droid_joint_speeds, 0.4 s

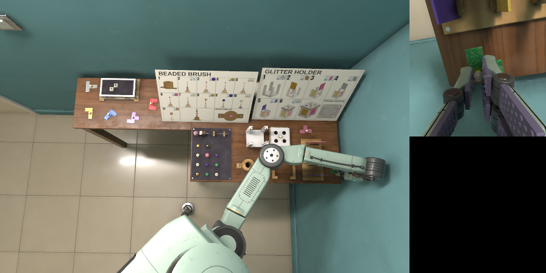R joints -19 91 77 78 -88 -103 -3, 792 -194 75, 0 0 -100, 82 57 0, 9. Torso joints 607. Base. Camera 308 204 1296, 13 12 -98, 71 -71 1

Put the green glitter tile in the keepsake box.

[-0.20, 0.40, -0.06, 0.23, -0.26, 0.02, 0.47, 1.00, -0.007, 0.000, 0.000, 0.000]
